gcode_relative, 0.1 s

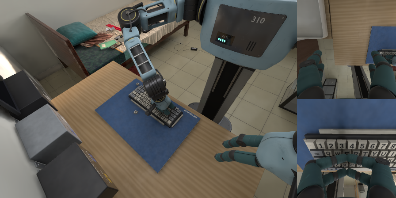R 385 -130 34, -26 0 -97, 1 -100 0, 0, tips 19 -5 108, 19 7 108, -19 6 109, -19 -6 109. L 523 212 296, 0 0 -100, 0 -100 0, 112, tips 19 66 131, 19 -66 131, -19 -66 131, -19 66 131. Base. Camera 682 110 606, -40 -47 -79, -68 73 -9

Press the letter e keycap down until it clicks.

T1 G91 G1 X0.1 Y0.3 Z-2.0
T1 M100 (thumb) 0.0 1.9 -0.1
T1 M100 (index) 0.0 -1.7 -1.5
T1 M100 (middle) 0.0 -1.6 -0.7
T1 M100 (ring) 0.0 1.6 -0.5
T2 G91 G1 X-0.5 Y0.1 Z0.2
